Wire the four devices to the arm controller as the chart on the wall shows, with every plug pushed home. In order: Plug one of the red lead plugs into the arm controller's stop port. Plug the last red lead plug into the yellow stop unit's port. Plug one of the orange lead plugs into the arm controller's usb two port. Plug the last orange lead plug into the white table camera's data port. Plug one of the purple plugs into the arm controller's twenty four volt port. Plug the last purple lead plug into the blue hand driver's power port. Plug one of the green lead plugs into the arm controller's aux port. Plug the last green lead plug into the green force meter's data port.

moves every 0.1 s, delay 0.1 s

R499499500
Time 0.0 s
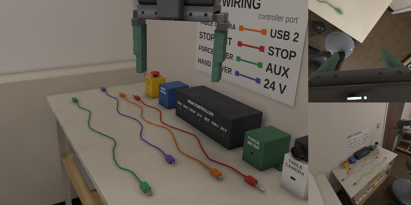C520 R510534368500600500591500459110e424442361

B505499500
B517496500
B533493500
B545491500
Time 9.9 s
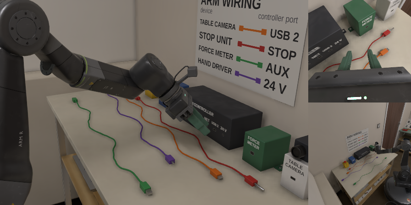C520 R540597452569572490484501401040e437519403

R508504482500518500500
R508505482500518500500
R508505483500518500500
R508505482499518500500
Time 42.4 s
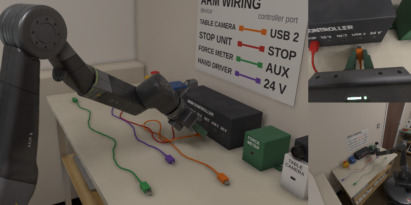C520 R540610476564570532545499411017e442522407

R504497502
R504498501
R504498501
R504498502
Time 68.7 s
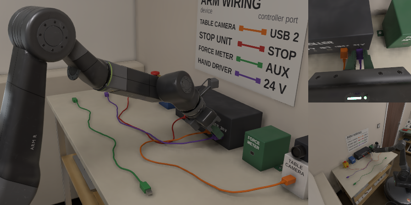C520 R550608469559575530545501411017e446523407

R507500503
R507501504
R507500504
hold
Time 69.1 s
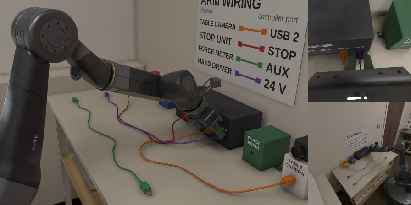C520 R552608469558576530545501411017e448523408

R500500500500500500500
R500500500500500499500
hold
hold
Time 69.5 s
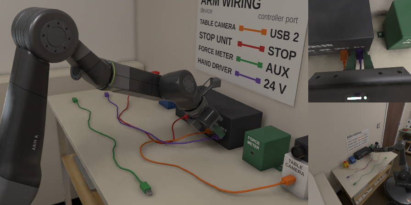C520 R552608469558576530545500411017e447523408

hold
hold
hold
R500501500
hold
hold
R499499500
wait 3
R500499500500500500523
hold
hold
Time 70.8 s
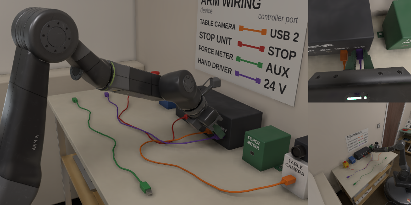C520 R552608469558576530545500411017e447523408

hold
hold
R499500499
R496497498501499500500
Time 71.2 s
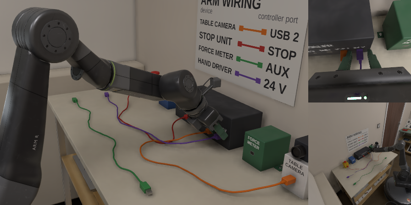C520 R552608469558576530545500411040e447523408

R489491495501497499500
R480485494501494499500
R469479497501491500500
R462479506500488500500
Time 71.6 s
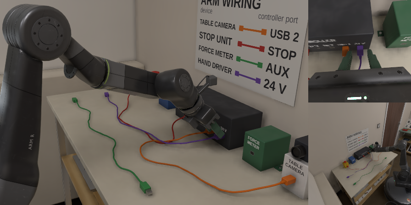C520 R546604468557575535551501414040e440520402

R461486523500487499500
R464495538501487499500
R466500545501487500500
R466501546501488500500
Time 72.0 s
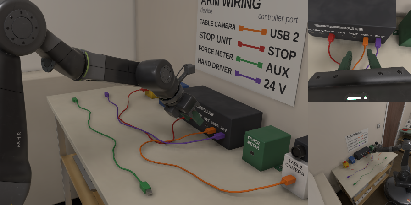C520 R531599477551574544565500424040e434518400

R466501546501488500500
R466501546501487500500
R467502546501487500500
R467501546502487500500
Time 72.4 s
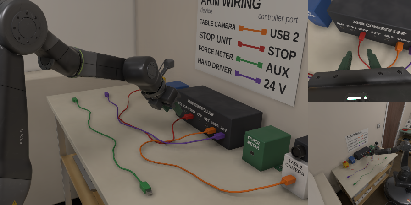C520 R514600500541573555580501440040e433520407

R466501545502487500500
R466501545501487499500
R466501545501487499500
R466501545501488500500
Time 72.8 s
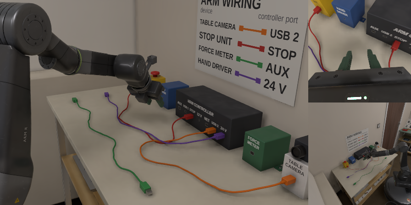C520 R501600518531572562589501454040e432522413

R466501545501488500500
R466501545501487500500
R467501544502487500500
R467500543502487500500
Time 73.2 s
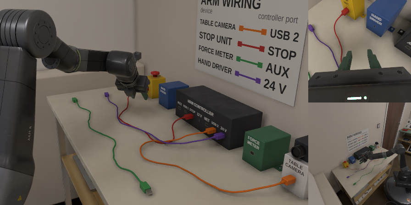C520 R486601539519571567596501472040e432526424

R466500543501487500500
R466501544501488500500
R467501544501488499500
R467502543502488499500
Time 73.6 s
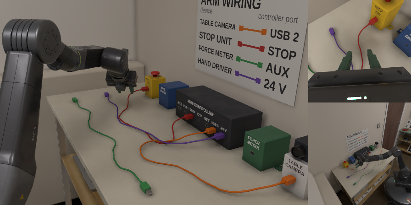C520 R469602561505570571600501493040e430534440

R468504541502488500500
R470507539501489500500
R473509536501489500500
R476510530501490500500
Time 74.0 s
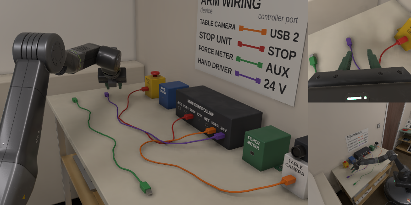C520 R455605579493570571599500511040e429545453

R482509522501493500500
R488506514501496500500
R495503506501498500500
R499500501
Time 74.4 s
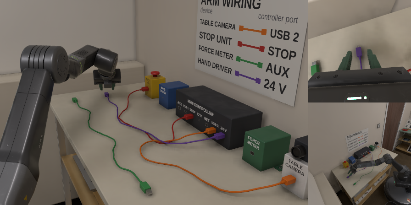C520 R448609588486569571598499520040e428551459

hold
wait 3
R501498499
hold
hold
